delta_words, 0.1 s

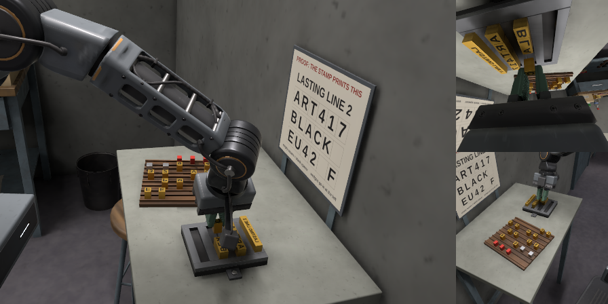R 13 437 596, -11 92 38, -95 1 -30, 15. Camera 1369, 4 45 89, 100 -8 0

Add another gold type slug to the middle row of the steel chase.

R down 17 tipleft 1 close 15
